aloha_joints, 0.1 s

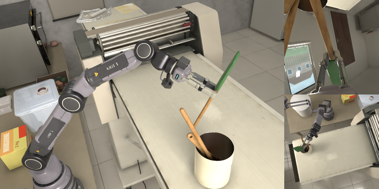R joints 23 35 32 -36 54 -147, 551 -337 301, 55 -75 -37, 79 61 -5, 15. Camera 253 -750 678, 21 77 -60, 93 -35 -12
[0.402, 0.615, 0.557, -0.629, 0.935, -2.572, 0.16]

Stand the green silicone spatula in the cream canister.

[0.437, 0.633, 0.559, -0.641, 0.831, -2.595, 0.00]
